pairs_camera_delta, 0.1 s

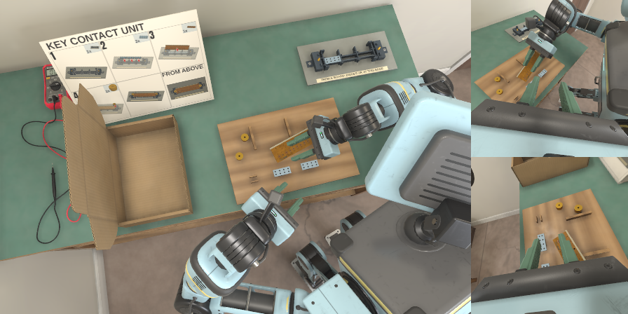R 169 -18 974, -70 35 62, -22 -93 28, 36. L 127 89 785, 56 -38 73, 69 70 -17, 40. Base. Camera 1049, 1 -24 -97

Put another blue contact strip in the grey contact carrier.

R: position x=-14 y=+34 z=+4 rotation rx=+2.0 ry=-1.8 rz=-1.1 | L: position x=+0 y=+0 z=+0
